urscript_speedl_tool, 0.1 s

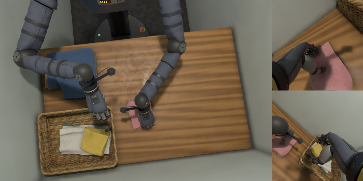R -140 907 8, 6 98 -20, 30 -21 -93, 65, tips 15 7 124, 21 87 125, 4 87 125, -13 88 121, -28 90 109. L 41 1144 -45, -3 100 9, -30 -9 95, 61, tips 15 -8 124, 21 -84 125, 4 -84 125, -13 -85 122, -28 -87 109. Base. Camera 1169, 0 100 10, 100 0 0

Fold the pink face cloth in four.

speedl(in_tool([0.000, 0.000, 0.000, 0.00, 0.00, 0.00]), a=5) # right
rq_move(81) # right
set_thumb([0.000, 0.000, 0.000]) # right
set_index([0.000, 0.000, 0.000]) # right
set_middle([0.000, 0.000, 0.000]) # right
set_ring([0.000, 0.000, 0.000]) # right
set_little([0.000, 0.000, 0.000]) # right
speedl(in_tool([0.001, -0.003, 0.003, 0.00, 0.00, 0.00]), a=5) # left
rq_move(91) # left
set_thumb([0.000, 0.000, 0.000]) # left
set_index([0.000, 0.000, 0.000]) # left
set_middle([0.000, 0.000, 0.000]) # left
set_ring([0.000, 0.000, 0.000]) # left
set_little([0.000, 0.000, 0.000]) # left
set_base([0.000, 0.000, 0.00])
